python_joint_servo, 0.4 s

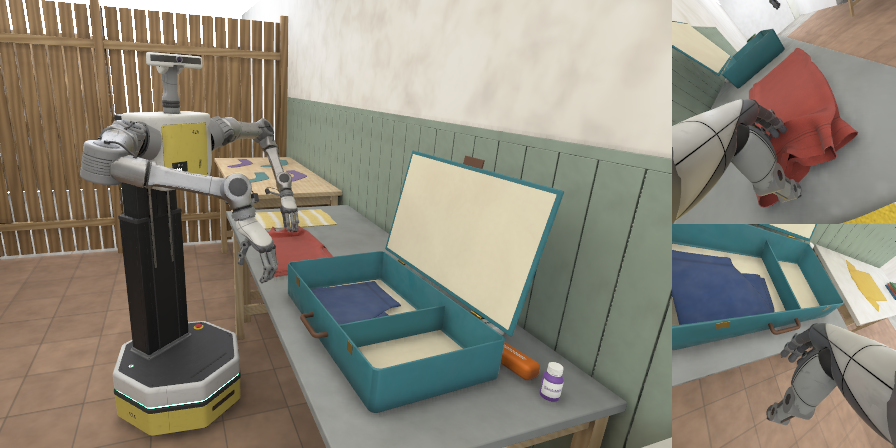R joints 71 62 -78 96 69 -63 55, 710 -302 183, -26 0 -97, 97 0 -26, 79, tips 11 3 134, 25 99 135, 7 98 135, -11 100 132. L joints -37 86 -20 116 -51 7 101, 308 415 32, 5 -4 -100, -79 62 -6, 81, tips 11 -2 134, 25 -99 135, 7 -99 135, -12 -100 132. Torso joints 757. Base. Camera 1449 -1189 685, -46 84 -30, 87 49 5
right.servo_j([1.232, 1.087, -1.356, 1.680, 1.204, -1.101, 0.960])
right.gripper.move(0.079)
right.move_thumb(0.011, 0.003, 0.134)
right.move_index(0.025, 0.099, 0.135)
right.move_middle(0.007, 0.098, 0.135)
right.move_ring(-0.011, 0.100, 0.132)
left.servo_j([-0.649, 1.498, -0.344, 2.022, -0.892, 0.128, 1.766])
left.gripper.move(0.081)
left.move_thumb(0.011, -0.002, 0.134)
left.move_index(0.025, -0.099, 0.135)
left.move_middle(0.007, -0.099, 0.135)
left.move_ring(-0.012, -0.100, 0.132)
torso.move(0.757)
base.move(0.000, 0.000, 0.000)

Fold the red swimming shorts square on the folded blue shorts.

right.move_index(0.025, 0.098, 0.135)
right.move_middle(0.007, 0.099, 0.135)
left.servo_j([-0.646, 1.518, -0.359, 2.027, -0.890, 0.110, 1.780])
left.gripper.move(0.082)
left.move_thumb(0.011, -0.002, 0.133)
left.move_index(0.024, -0.100, 0.135)
left.move_ring(-0.012, -0.100, 0.131)
